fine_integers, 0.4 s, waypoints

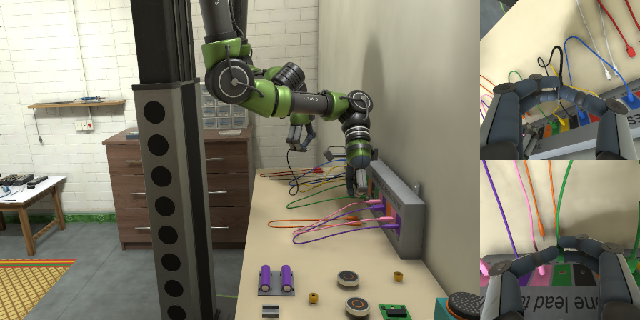R 417 -139 857, -1 -6 -100, -12 99 -6, 2, tips 0 -10 125, 12 6 130, -12 11 130. L 272 73 926, 1 -3 -100, 51 86 -3, 0, tips 0 7 125, 12 -9 130, -12 -10 131. Base. Camera 321 -1067 1225, -21 94 -27, 98 20 -5
41749,-13884,85674,1809,-31264,873,180,0,-1009,12462,1152,639,13021,-1151,1124,12992,27166,7316,92615,8348,30124,-499,0,0,728,12521,1152,-911,13023,-1151,-982,13056,0,0,0

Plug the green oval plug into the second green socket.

43023,-13813,85737,1806,-31259,870,0,0,603,11343,1151,-977,11864,-1151,-495,11918,27171,7319,92615,8345,30124,-499,0,0,-955,11295,1152,786,11730,-1152,811,11862,5,5,0
